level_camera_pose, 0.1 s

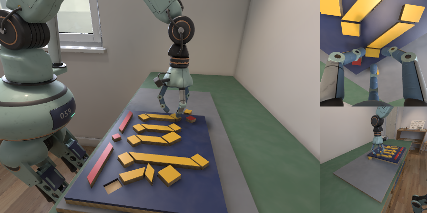R 58 260 526, -1 100 -2, -26 2 97, 41, tips 0 -29 146, 25 14 146, -25 14 146. Base. Camera 324, 1 43 90, 100 -2 0
R515565382499600498474502597041t500500500i500500500m500500500 B500500500

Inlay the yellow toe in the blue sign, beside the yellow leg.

R523566391500600499455501590041
